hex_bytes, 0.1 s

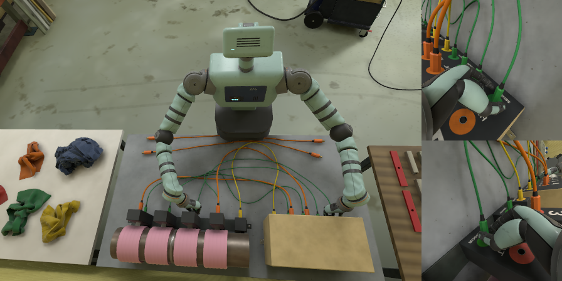R -191 1150 183, -15 87 -47, 98 20 6, 0, tips 24 32 102, 13 49 106, 5 38 53. L 453 1151 155, 31 83 -46, 92 -38 -7, 18, tips 13 -18 104, 13 -61 105, 6 -36 57. Base. Camera 2059, -8 89 45, 100 9 0

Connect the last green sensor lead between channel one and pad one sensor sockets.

7F880C8008A88227ACFFF800800800800800800800800800800800800800800800C05800800800800800800800804813800800800
